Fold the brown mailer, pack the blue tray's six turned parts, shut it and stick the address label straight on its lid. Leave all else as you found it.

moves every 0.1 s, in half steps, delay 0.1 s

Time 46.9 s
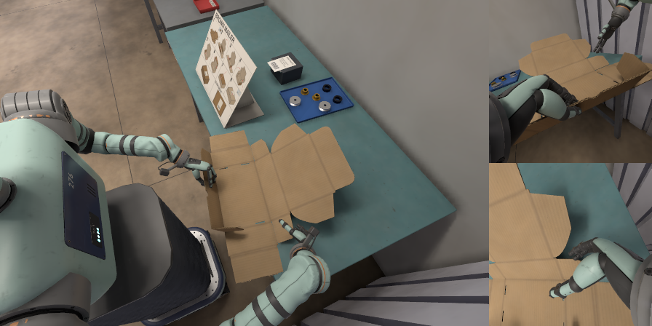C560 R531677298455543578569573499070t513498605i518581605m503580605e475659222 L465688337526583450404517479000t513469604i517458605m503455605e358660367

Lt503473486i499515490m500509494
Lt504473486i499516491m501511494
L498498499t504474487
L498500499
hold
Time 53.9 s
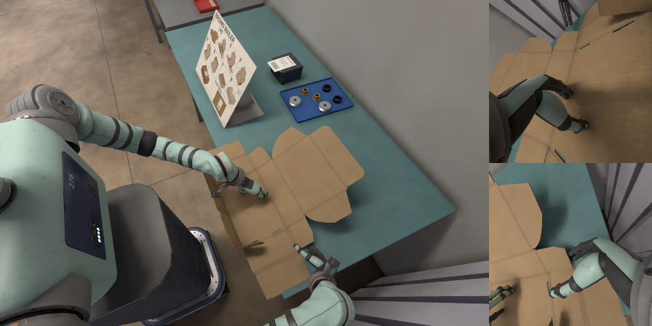C560 R541684282452543576569572503070t513498605i518581605m503580605e478656217 L503698331505599510404502528056t512495604i517427606m504427605e412662365

hold
Lt502500501i502500500
hold
Li503500500
R503500503 Lt503499501
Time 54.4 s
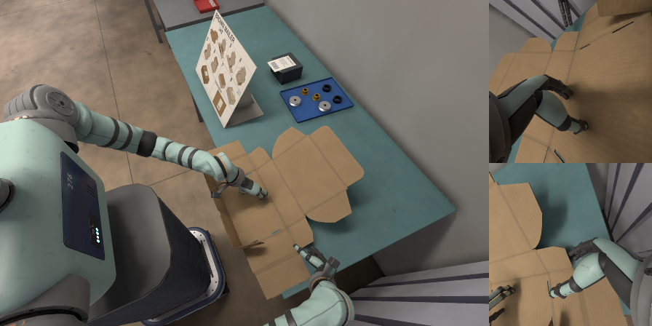C560 R541684282452543576569572503070t513498605i518581605m503580605e478656217 L503698331504599510404501528056t511495604i517427605m504427605e413662364

R514522519498500506500
R519540536496500509500
R501528553495500507500
R477502560 Lt504499500
R465470535 L495514502
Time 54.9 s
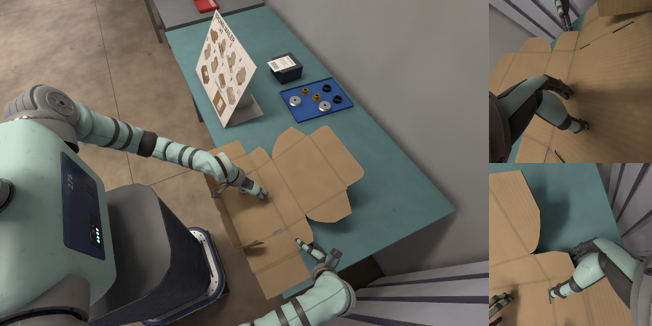C560 R542690292449542575565576501070t513498605i518581605m503580605e482654225 L503698331504599510404501528056t512496605i518427605m504427605e413662364

R464450504
R458450502
R453456513
R451466529
R452478542e481514514 Lt504498500
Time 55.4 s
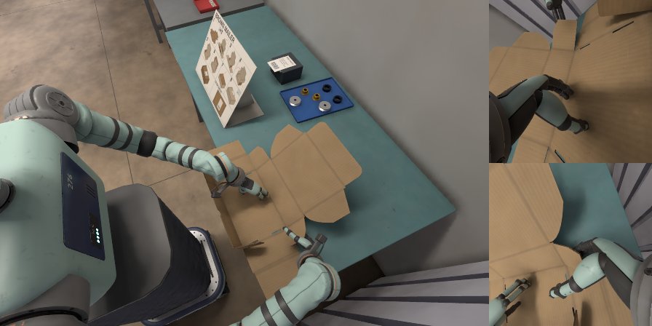C560 R530679296450543575566575500071t513498605i518582605m503581605e476658221 L503698331504599510404501528056t512496604i518427605m504427605e413662365

R458492552i500498501
R467506558i499497501 Lt504498501i500499500
R480518557
R493526551
R501526539 Lt505498501i499500500
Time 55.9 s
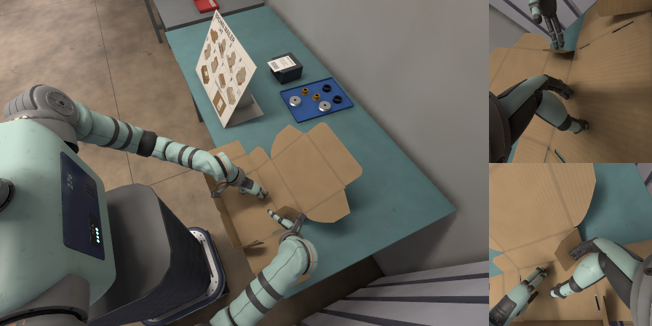C560 R523682310450543575565576501069t513498605i517579606m503580605e474660229 L503698331504599510404501528056t512495605i518426605m504427605e413662365

R504518521
R501486483
R499458445i501501500
R516460426 Lt505498500
R531478426e511490459
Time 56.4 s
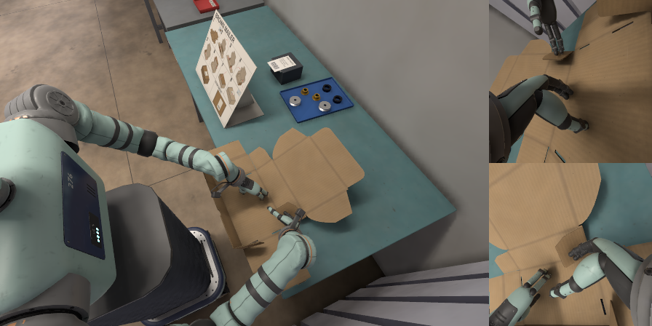C560 R524679305450543575566575501069t513498605i517579606m503580605e475659224 L503698331504599510404501528056t512495605i518426605m504427605e413661365

R524488454i500501499
Lt506498500i500501501
R501498498 Lt506498500
hold
hold
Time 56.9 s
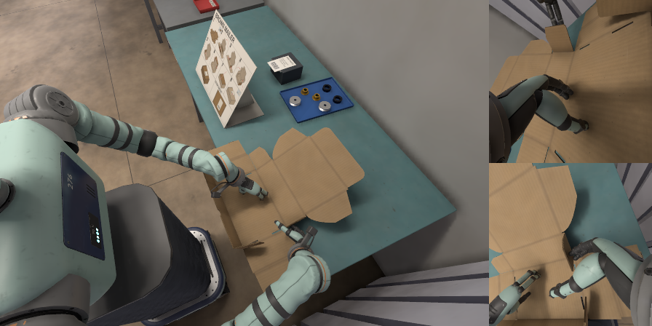C560 R528677297450543575566575501070t513498605i518580605m503580605e475658221 L503698331505599510404502528056t512495604i518426606m504427605e413662365

R502468490499496497500 L496488505t506501501i500498500m500497500
R505444483499492493500 L490460509497498501500t506506501i500492500m500493500
R495456491495484485500 L474440515486496496500t500508500
R482480506494476478500 L453436519475492492500t496506500i500495500
R474488515493474475500 L441436521469492491500
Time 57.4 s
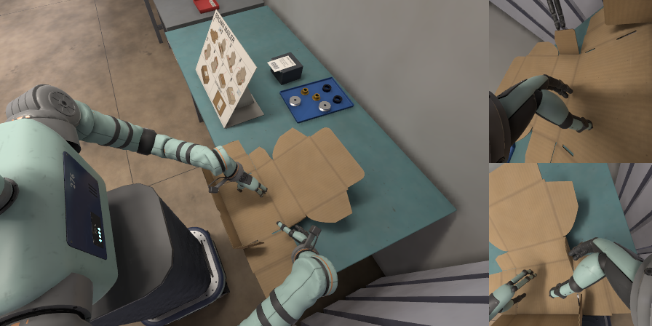C560 R528670295447549569571570505070t513498605i518580605m503580605e479655218 L499689333506600503404505526068t517500605i518419606m503421605e406662369

R475492518493474475500 L440440524467492490500
R478494517493472475500e500502515 L444450529467492490500t498500500
R479494515493472475500 L451464533466492492500i500501499
R479494515493474475500 L455482544466492492500
R478494517493474475500 L458494552467492490500
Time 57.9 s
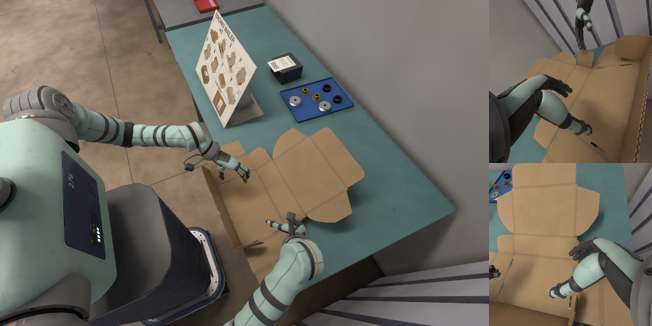C560 R522669299445566551583552521070t513498605i518580605m503580605e479656220 L485676340516595474403520515070t513502605i518420606m504420605e386661377

R476494516493474475500 L458498554467492490500
R477494514493474475500 L458500554465492490500
R477494514493474475500 L459500554465492490500
R477494514493472475500 L462500553467492490500
R477494514493472475500 L462502553467492490500e448484500
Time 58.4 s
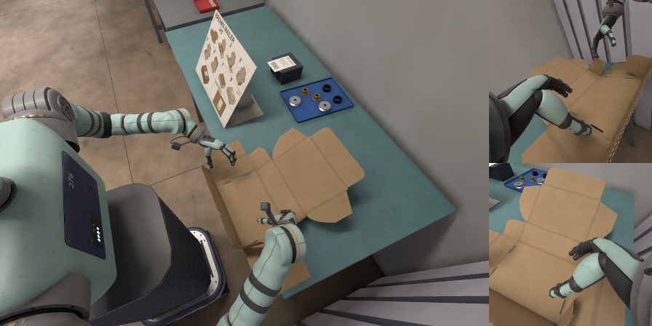C560 R515668303454583531585532542070t513498605i518580605m503580605e479656222 L474676356527579446405532498070t512502605i518420605m504420605e367654382

R479494515492474477500 L462504549466492492500e454496485
R482498516492474477500 L466518533466492492500e467510466
R487506516493474475500 L472534514467492490500e478524449
R488508517495474476500 L474540504467492490500
R488508517493474475500 L476540501467492490500
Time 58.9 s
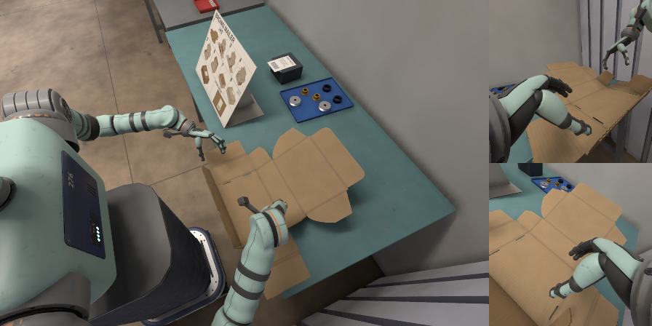C560 R512670307468594515578516561070t513498605i518580605m503580605e480656225 L465682363538556426409536481070t512502605i518420605m504420605e359658372

R488508517493472475500 L476540501467492490500
R488508517493472475500 L476538501471492492500
R488508517493474475500 L485520500483494495500
R487508516493474475500 L494504498
R487508516493474475500
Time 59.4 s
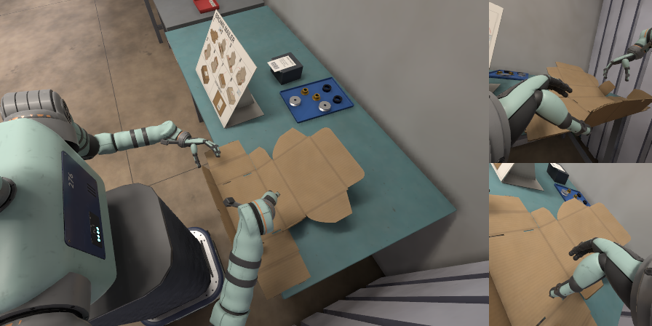C560 R510672312487599503564506577070t513498605i518580605m503580605e481655227 L461689363546537419413537468070t512502605i518420605m504420605e359662362

R488508517495474476500
R488508517495474476500
R487516514494474478500
R492550509495484485500
R497584501
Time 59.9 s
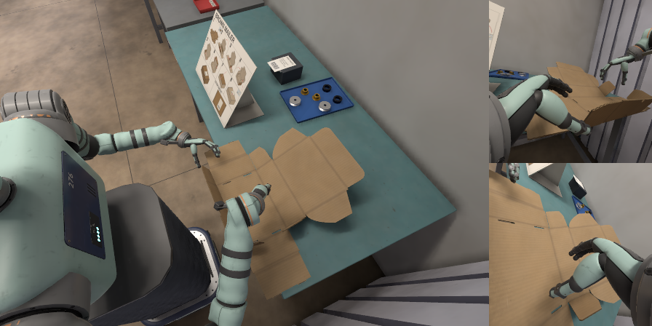C560 R507680316510599496544499590070t513498605i518580605m503580605e480655227 L461689363545538419413537468070t512502605i518420605m504420605e359662362

R499594497
R499586497
R497560497
R499532497
R499512497
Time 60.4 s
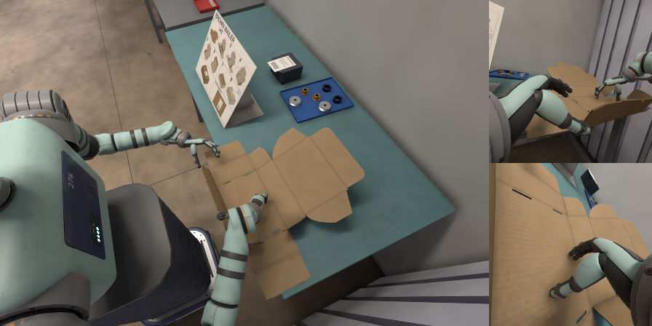C560 R507698317510599497544499590071t512497605i518580605m503580605e476659226 L461689363545538419413537468070t512502605i518420605m504420605e359662362

hold
R500510496
Rt502502500i501500501
hold
hold
